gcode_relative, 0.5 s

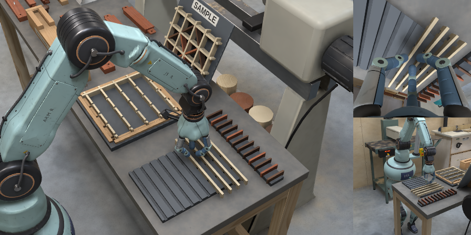R 452 -61 59, 0 0 -100, 100 2 0, 20, tips 0 -18 146, 15 10 146, -15 9 146. Base. Camera -65 -781 1092, 38 59 -71, 84 -55 -1

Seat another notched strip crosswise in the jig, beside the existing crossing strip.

G91 G1 X1.1 Y-7.1 Z-6.8 A0.3 B0.1 C-1.4 S19.8
